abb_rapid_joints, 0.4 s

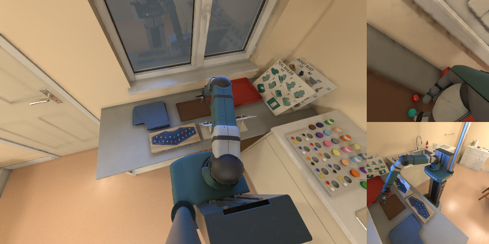R joints 15 75 70 -2 0, 724 -156 51, -1 0 -100, 97 -25 -1, 10, tips 15 29 124, 15 64 125, 6 43 74. Torso joints 778. Base. Camera 6 161 934, 50 -9 -86, -19 -98 0
MoveAbsJ [14.5,75.5,69.8,-1.9,0.2], vmax, fine, tool0;
g_MoveTo 9.7;
Set_thumb [15.2,29.2,124.2];
Set_index [15.3,64.4,125.2];
Set_middle [6.2,43.4,74.1];
Set_torso [778.1];
Set_base [0.0,0.0,0.0];

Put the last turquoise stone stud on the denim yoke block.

MoveAbsJ [14.5,76.0,69.6,-2.6,0.1], vmax, fine, tool0;
g_MoveTo 9.9;
Set_thumb [15.2,28.8,124.2];
Set_index [15.2,64.1,125.2];
Set_middle [6.5,43.7,74.2];
